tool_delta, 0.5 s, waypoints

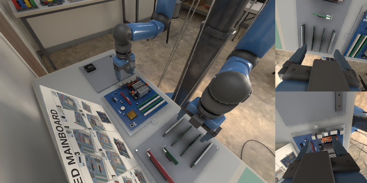R -53 463 473, 0 100 0, 78 0 63, 72. L 211 429 179, 0 100 0, -62 0 78, 94. Base. Camera 556, 2 78 62, 100 -3 0

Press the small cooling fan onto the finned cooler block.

R681434498501501500498 L500500500 B500500500
